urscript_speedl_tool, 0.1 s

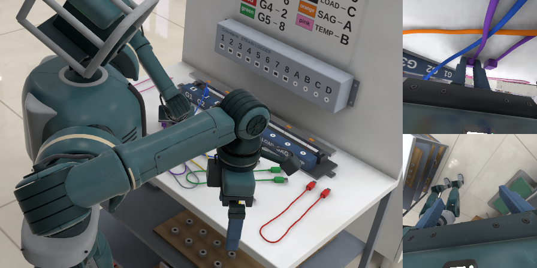R 104 679 749, 0 100 0, 5 0 -100, 110. L 4 1075 1644, -3 70 71, -100 2 -7, 15. Base. Camera 1090, 5 56 82, 100 -8 0

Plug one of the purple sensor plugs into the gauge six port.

speedl(in_tool([0.000, 0.000, 0.000, 0.00, 0.00, 0.00]), a=5) # right
rq_move(0) # right
speedl(in_tool([-0.015, -0.003, -0.013, 0.00, 0.00, 0.00]), a=5) # left
rq_move(255) # left
set_base([0.000, 0.000, 0.00])
